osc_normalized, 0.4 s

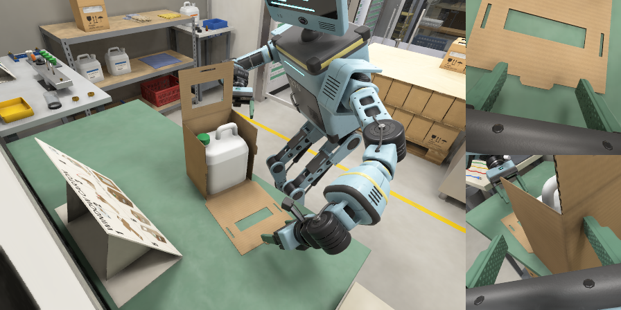R 481 170 1010, 31 90 -31, 95 -32 1, 90. L 496 576 856, 16 -63 -76, -97 -25 0, 81. Base. Camera 796 964 1503, -28 -73 -63, -94 32 4

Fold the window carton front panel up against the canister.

[0.000, 0.000, 0.000, 0.000, 0.000, 0.000, -0.64, 0.007, -0.015, -0.050, 0.000, 0.000, 0.000, -0.31, 0.000, 0.000, 0.000]
